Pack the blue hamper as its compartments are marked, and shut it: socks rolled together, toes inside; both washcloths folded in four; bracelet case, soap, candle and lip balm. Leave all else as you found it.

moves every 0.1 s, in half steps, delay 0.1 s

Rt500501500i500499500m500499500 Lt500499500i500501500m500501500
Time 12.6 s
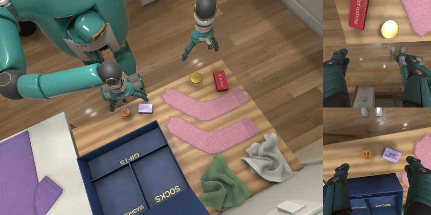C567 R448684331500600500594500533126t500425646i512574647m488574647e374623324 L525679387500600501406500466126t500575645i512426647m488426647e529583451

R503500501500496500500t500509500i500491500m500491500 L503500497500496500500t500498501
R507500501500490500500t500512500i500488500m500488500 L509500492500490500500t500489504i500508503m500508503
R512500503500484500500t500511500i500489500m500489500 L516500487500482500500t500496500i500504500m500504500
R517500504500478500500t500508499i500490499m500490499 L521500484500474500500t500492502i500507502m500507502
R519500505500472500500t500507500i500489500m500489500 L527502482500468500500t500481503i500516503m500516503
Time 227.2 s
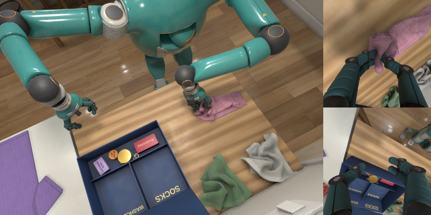C567 R412665310500600500558500582052t500465645i512534647m488534647e370610371 L525702334529596493593471477006t500515647i512492649m488492648e578633359

L506490499506494530500
L508490499506494530500
L510490498504492529500
L511492500503490527500
L513492499506490528500
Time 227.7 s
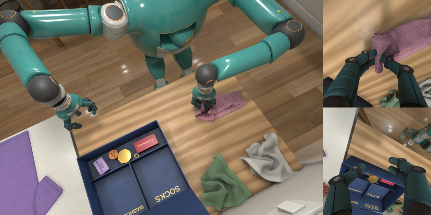C567 R412665310500600500558500582052t500465645i512534647m488534647e370610371 L526699334502600499598498482006t500514647i512492649m488491648e593636366

L515494500506492528500
L515494500504492529500
L515496500504492529500
L515498500503490527500
L518502501501488528500
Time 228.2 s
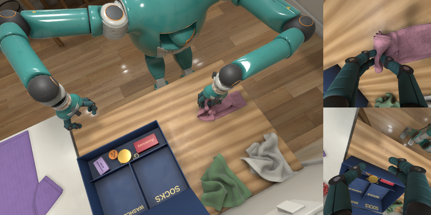C567 R412665310500600500558500582052t500465645i512534647m488534647e370610371 L529697334475597502596525491006t500514647i512492649m488491648e605642375

L518502501501488528500
L520502502498486527500
L520500502498486527500
L523502503498486527500
L525502502498486527500
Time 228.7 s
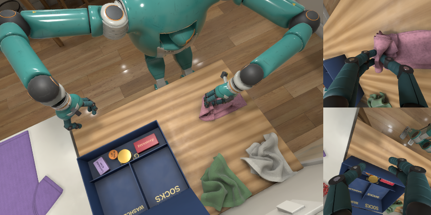C567 R412665310500600500558500582052t500465645i512534647m488534647e370610371 L534697334451587497587549503005t500514646i512492649m488491648e616648387

L526502504498486527500
L525504507498486527500
L525510509498486525500e526514554
L527516508497486523500
L522516506497488519500
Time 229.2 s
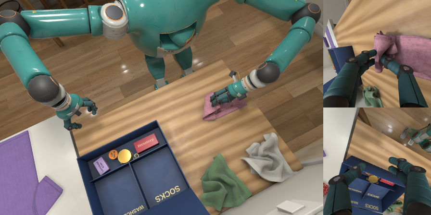C567 R412665310500600500558500582052t500465645i512534647m488534647e370610371 L540698335432572488571569512005t500514646i512492649m488491648e624653402

L515512504497490514500
L508506503
hold
hold
L500502500
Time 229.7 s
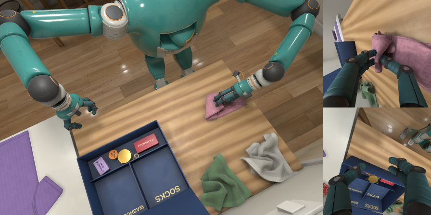C567 R412665310500600500558500582052t500465645i512534647m488534647e370610371 L544700336426565481563576516005t500513646i512491649m488491648e627656410

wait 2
L505498502500498500500
L511496504
L515496504500498500500
L515500504500496500500
L512506503
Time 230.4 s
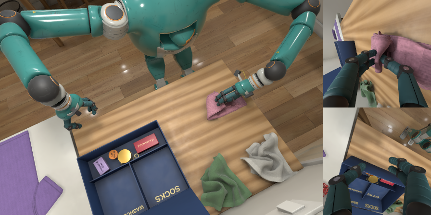C567 R412665310500600500558500582052t500465645i512534647m488534647e370610371 L546700337426565481563576517005t500513646i512491649m488491648e628655411

L511508504500498500500
hold
L503502501
hold
hold
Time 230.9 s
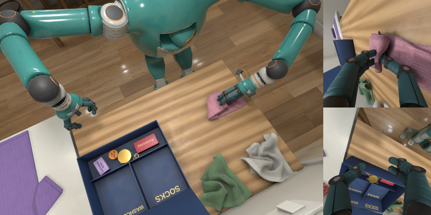C567 R412665310500600500558500582052t500465645i512534647m488534647e370610371 L548701338427565479562576518005t500513646i512491649m488491648e629655414

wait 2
L500502500
L503502501t500495497i500505496m500504497
L503502501t500504499i500494498m500493499
L504502500t500512499i500485498m500486499
L504504500t500513500i500484499m500485499
L505504502501500497500t500511500i500486499m500488499
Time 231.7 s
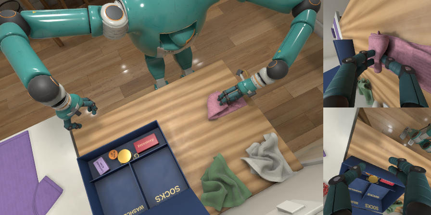C567 R412665310500600500558500582052t500465645i512534647m488534647e370610371 L549702338427565479562576518014t500517646i512486647m488486647e629655414

L505504502504500485500t500504500i500494500m500494500
L505502502508500473500m500498500
L505500502508500468500i500501500
L507502501510500467500
L505502502510500467500
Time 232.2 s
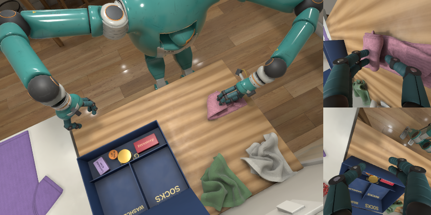C567 R412665310500600500558500582052t500465645i512534647m488534647e370610371 L550703338439577482574564521035t500527646i512474647m488475647e628650410

L505500502510500467500
L505498502510500467500
L505498502509500466500
L504500500510500467500
L504498500509500470500
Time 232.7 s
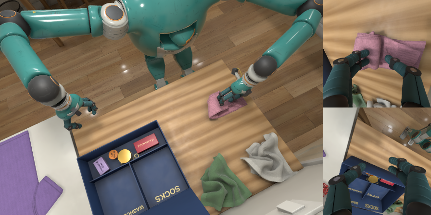C567 R412665310500600500558500582052t500465645i512534647m488534647e370610371 L553703339466593490590536526035t500526645i512475647m488475647e624644399

L503498501505500481500
L500500500
hold
hold
hold
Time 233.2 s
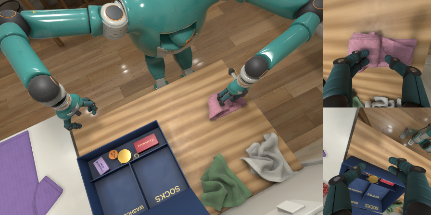C567 R412665310500600500558500582052t500465645i512534647m488534647e370610371 L554703339480598494594521527035t500526645i512475647m488475647e621642393

hold
Li500501500
L500496500501500497500t500508500i500491500m500492500
L500488500502502495500t500510500i500488500m500490500
L497480499503504488500i500487500
L496474500504508479500i500493500
L488474498506510473500i500499500
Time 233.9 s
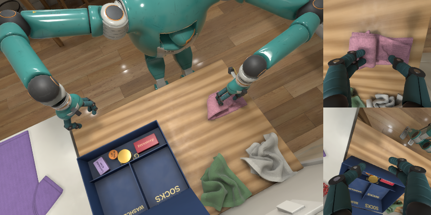C567 R412665310500600500558500582052t500465645i512534647m488534647e370610371 L554700339486599496596514525053t500535645i512464647m488466647e619640390

L481480495505510472500i500502500
L473484492505510472500
L466488493503510472500
L462490492503508477500
L459494491504506479500
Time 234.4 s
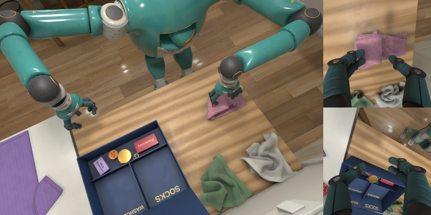C567 R412665310500600500558500582052t500465645i512534647m488534647e370610371 L547695338512599501598488515055t500536645i512464647m488465647e607635376

L459496491503506481500
L460496493502506484500
L462498492502506484500e442480466
L461500491503506486500e439468470
L466500493503506488500e444468476
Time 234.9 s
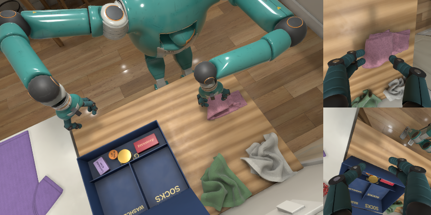C567 R412665310500600500558500582052t500465645i512534647m488534647e370610371 L537694335529596502595471509054t500536645i512465647m488465647e590632364

L473500494502504490500e456472484
L483500496500502496500
hold
hold
L500500500500500500500
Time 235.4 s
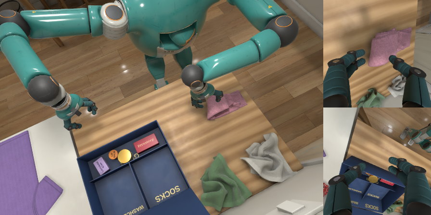C567 R412665310500600500558500582052t500465645i512534647m488534647e370610371 L532694334534594502594466507054t500536645i512465647m488465647e580626360

hold
hold
hold
L507500501t500495500i500505500m500505500
L515502504499498503500
L523502508500498504500t500495500i500505500m500505500
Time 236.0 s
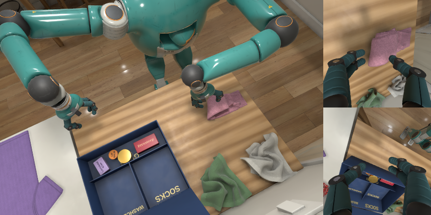C567 R412665310500600500558500582052t500465645i512534647m488534647e370610371 L533694334534594502594465507053t500536645i512465647m488465647e581626361

L528502510501496506500t500495500i500505500m500505500
L528502510501496506500t500497500i500503500m500502500
L530504509499496507500t500494499i500505499m500505499
L529508507499496507500t500498500i500502500m500501500
L527510508499494509500t500495499i500504499m500504499
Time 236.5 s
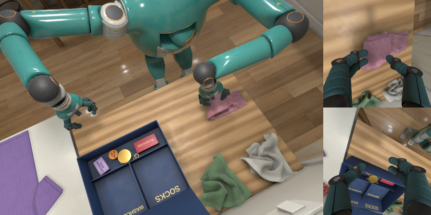C567 R412665310500600500558500582052t500465645i512534647m488534647e370610371 L540695337529596503595471510040t500529645i512472647m488472646e590627365

L518518505499494509500t500501500i500500501m500500501
L508526503i500499500
L503530501i500499500
L500530500
L500524500501500502500
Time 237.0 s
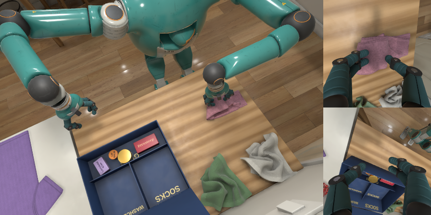C567 R412665310500600500558500582052t500465645i512534647m488534647e370610371 L544700338524597503596476513037t500527645i512473647m488473647e596631368

L500518500m500500499
L500512500
hold
Li500498501
Lm500498501
Li500497501
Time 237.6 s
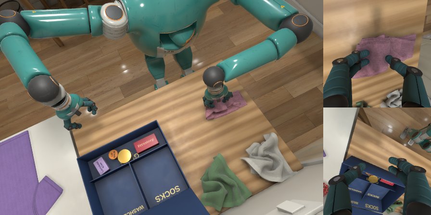C567 R412665310500600500558500582052t500465645i512534647m488534647e370610371 L544704338523597503596477513037t500528645i512474646m488473646e596633368

Li500497501
L500506500m500498501
L502508499i500496501
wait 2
L501504502
Lt500501501i500496502
L503504501499500498500t500496501i500503501m500504501
L503506501500500496500i500504500
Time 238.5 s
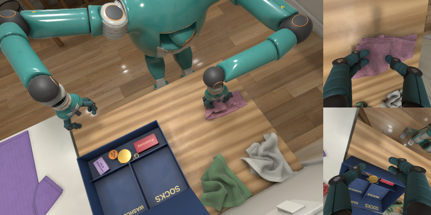C567 R412665310500600500558500582052t500465645i512534647m488534647e370610371 L544704338523597503596477513038t500528645i512474647m488473646e596633368

L504506500501500493500t500495500i500505500m500505500
L507506501502500490500t500494500i500505500m500506500
L507506501502500490500t500494500m500506500
L507504501502498490500t500494499i500504500m500505500
L507504501502498488500t500493499i500504500m500505500
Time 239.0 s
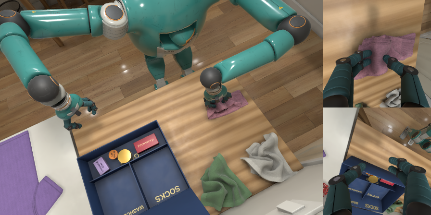C567 R412665310500600500558500582052t500465645i512534647m488534647e370610371 L544705338528596504595471513024t500521646i512480646m488480647e594633367

L507506501502500488500t500493499i500504500m500505500
L507506501501500487500i500504501m500505500
L507506501503500486500t500494500i500504501m500505500
L507506501504500483500t500499499i500504500m500506499
L507506501503500481500i500505500m500506500
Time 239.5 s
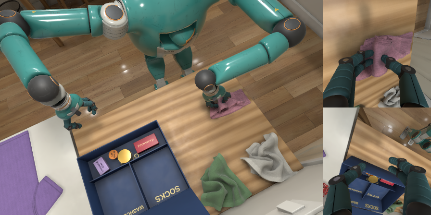C567 R412665310500600500558500582052t500465645i512534647m488534647e370610371 L546705338539592505591461513016t500517647i512485647m488484647e590633364

L505506502503500481500i500505500m500506500
L504506500502500488500i500505500m500505500
Lt500497499i500505500m500506500
Lt500497499i500505500m500506500
Lt500497499i500505500m500506500
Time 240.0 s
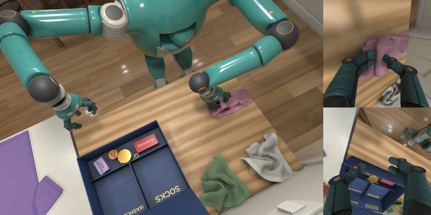C567 R412665310500600500558500582052t500465645i512534647m488534647e370610371 L546705338547588507587452512014t500521647i512490647m488490647e585633362

Li500505500m500507499
Lt500497499i500506500m500508499
Li500506500
Li500507500
Lt500492498i500503498m500505498
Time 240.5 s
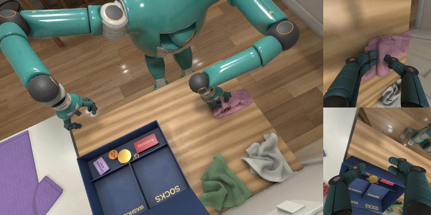C567 R412665310500600500558500582052t500465645i512534647m488534647e370610371 L546705338548588506587452512012t500524647i512495648m488495648e585633362

Lt500488497i500505497m500507497
Lt500487496i500506496m500508496
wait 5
L501496502499500507500
L501490502497502514500
L502482499497502523500
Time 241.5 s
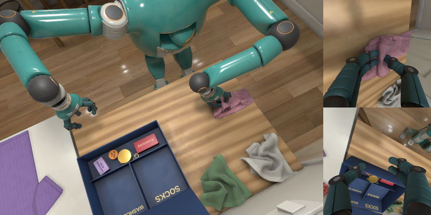C567 R412665310500600500558500582052t500465645i512534647m488534647e370610371 L546705338546589506588454512010t500523647i512496647m488496647e586633362

L502476499497504529500e552480530
L500472500496506532500e554482533
L496470500496506532500
L491466499500510530500
L487462501500514530500
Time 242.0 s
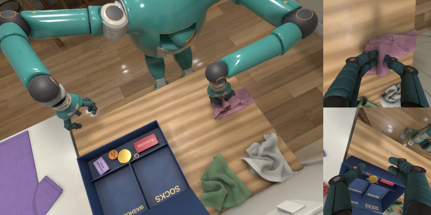C567 R412665310500600500558500582052t500465645i512534647m488534647e370610371 L546698338521598502597479509009t500522646i512496647m488496647e599629370

L478460501499516529500
L472460501501518528500
L467466499501518528500
L461472500501516528500
L454480498501518522500
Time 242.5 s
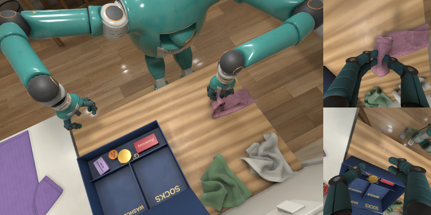C567 R412665310500600500558500582052t500465645i512534647m488534647e370610371 L539688338494600501600506494009t500522646i512496647m488496647e606628376

L448488496502518514500
L446492495503518512500
L446492495502516510500
L446494495501514508500
L447498494501514508500
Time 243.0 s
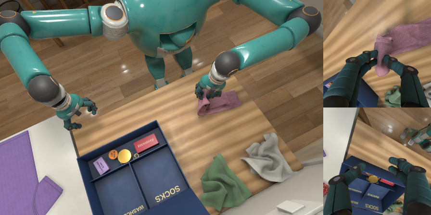C567 R412665310500600500558500582052t500465645i512534647m488534647e370610371 L524684338480598505595521478009t500522646i512496647m488496647e601631371

L447500494501512508500
L445504493501510508500
L447510493501508508500
L449516494503506507500
L452522495503506507500
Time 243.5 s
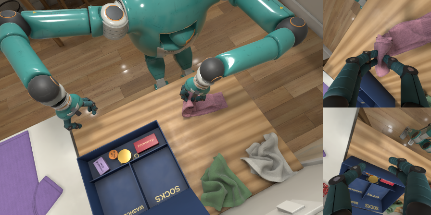C567 R412665310500600500558500582052t500465645i512534647m488534647e370610371 L509685336473596509591528468009t500522646i512496647m488496647e591634365

L452526495502508510500
L456532493505506517500
L465536494508502525500
L477530497508500525500
L488522498505498517500
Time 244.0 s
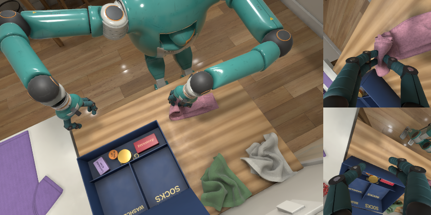C567 R412665310500600500558500582052t500465645i512534647m488534647e370610371 L496693334461591516584542466009t500522646i512496647m488496647e584643362

L495512498504498509500
L497504499502500504500
hold
hold
hold
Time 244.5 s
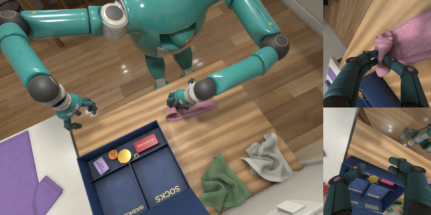C567 R412665310500600500558500582052t500465645i512534647m488534647e370610371 L494696334453587518580550468009t500522646i512495647m488496647e585648363

L504500500502496504500
L509502501503490507500
L513502501503486512500
L516502502503482516500
L520502502504478520500
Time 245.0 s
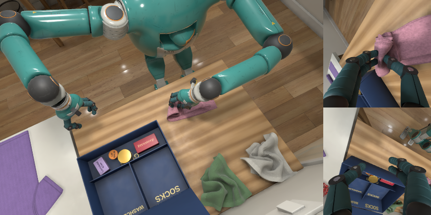C567 R412665310500600500558500582052t500465645i512534647m488534647e370610371 L496696334446583516579556475009t500521646i512495647m488496647e589651365

L522504501506478519500
L522506501505478517500
L523508503503478516500
L524512505500478515500
L526514504499478513500
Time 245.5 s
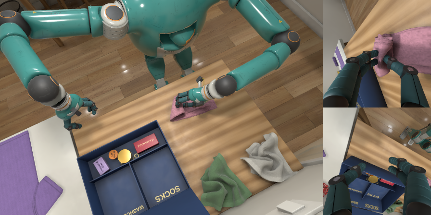C567 R412665310500600500558500582052t500465645i512534647m488534647e370610371 L502697335431572505572569494008t500521646i512495647m488496647e601658375

L526514504501480513500
L524516505500482511500
L519514503501486508500
L513510501501490506500
hold
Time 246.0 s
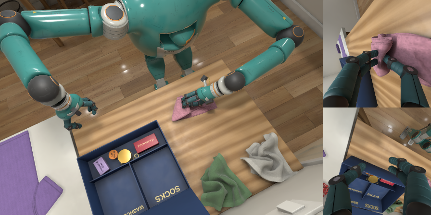C567 R412665310500600500558500582052t500465645i512534647m488534647e370610371 L508701335424565493565576506008t500521646i512495647m488496647e610663385

L503502501
hold
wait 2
L502502499500496500500i500506498m500506497
L504502500t500495498i500498499m500499499
L505502502500498500500t500503499i500485500m500485500e505492502
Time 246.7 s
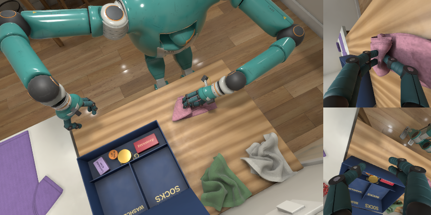C567 R412665310500600500558500582052t500465645i512534647m488534647e370610371 L509701335424565491564576507008t500521646i512495647m488496647e612663387

L503500501501498497500t500509499i500478499m500479499
L503498501503500486500t500510500i500478500m500478499
L503500501503500472500i500486500
L504500500504500468500t500503500m500492500
L504500500505500465500m500498500
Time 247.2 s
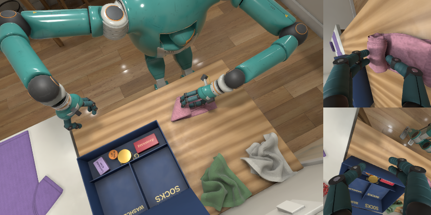C567 R412665310500600500558500582052t500465645i512534647m488534647e370611371 L510702336432572492572569509040t500530645i512473647m488473647e611658384

L504500500505500465500
L506500499505500465500
L506500499504500468500
L506500499503500472500
L505500502504500479500
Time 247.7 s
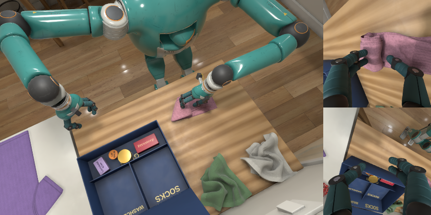C567 R412665310500600500558500582052t500465645i512534647m488534647e370611371 L512702336458590495590543511043t500530645i512471647m488471647e603647373

L507500501502500484500
L509502501501500487500
L507502501502500488500
hold
hold
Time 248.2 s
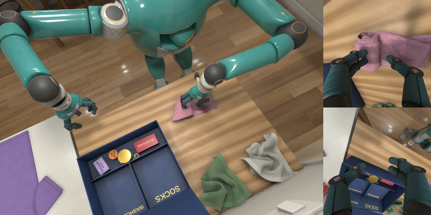C567 R412665310500600500558500582052t500465645i512534647m488534647e370611371 L515703336472596497595528512043t500530645i512470647m488471647e598643369

hold
L500492500501500493500t500503500i500498500m500497500
L498484501501502487500
L496478500501504478500i500498500
L495476498503504472500
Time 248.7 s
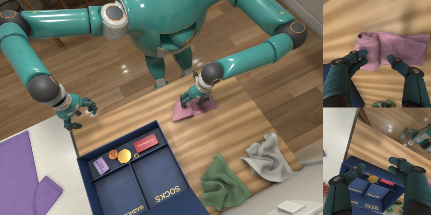C567 R412665310500600500558500582052t500465645i512534647m488534647e370611371 L515701336478597497597522511046t500532645i512469647m488469647e596640368

L492480497503506471500
L486486497501508471500
L479488496501508471500
L472490495501508471500
L466492493501508471500
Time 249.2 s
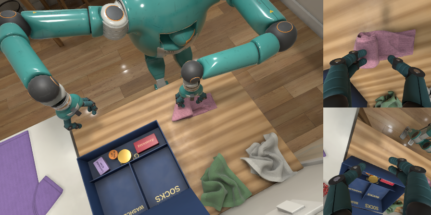C567 R412665310500600500558500582052t500465645i512534647m488534647e370611371 L512696336504600499600496505048t500533645i512468647m488468647e580631360

L462494492502508473500
L462496492500508476500
L464498492499506478500
L472500495500504485500
L479500496500504489500
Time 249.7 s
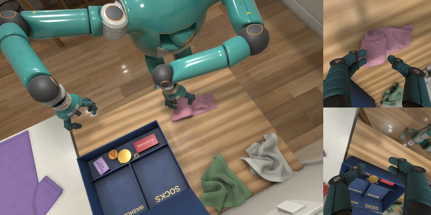C567 R412665310500600500558500582052t500465645i512534647m488534647e370611371 L503694333528596499596472498048t500533645i512468647m488468647e557627355

hold
hold
hold
L500500500
Lt500503500i500496500m500496500
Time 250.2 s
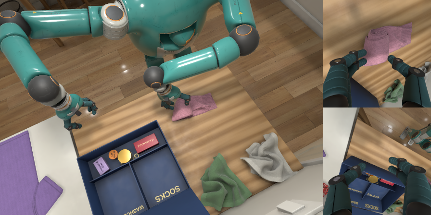C567 R412665310500600500558500582052t500465645i512534647m488534647e370611371 L500694333533594499594467497048t500533645i512468647m488468647e552627355

L496506502500502500500
L495514504500506500500
L497524503500508500500
L497530503500506500500
L499534503
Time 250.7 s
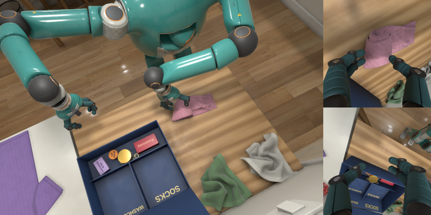C567 R412665310500600500558500582052t500465645i512534647m488534647e370611371 L500698333533594497594467493054t500536645i512465647m488465647e551629355

L500532500
L500526500
L498518501
L500510500
hold
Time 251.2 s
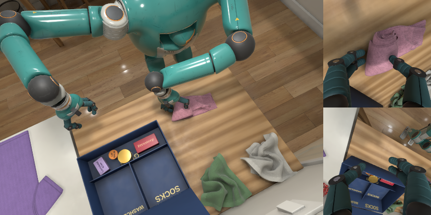C567 R412665310500600500558500582052t500465645i512534647m488534647e370611371 L499705334533594497594467492054t500536645i512465647m488465647e550633355

hold
Lt500501501
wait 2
L500504500
L500506500
hold
Lt500499499
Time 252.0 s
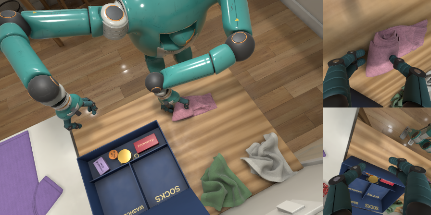C567 R412665310500600500558500582052t500465645i512534647m488534647e370611371 L499706334533594497594467492055t500537645i512465647m488465647e550634355

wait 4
L502502499500502496500t500495500i500505500m500505500
L504502500499502494500
L504502500499500494500i500505500m500505500
L504500500499500492500t500495500i500505500m500505500
L504500500499500492500i500505500m500505500
L504502498499500492500t500495500i500505500m500505500
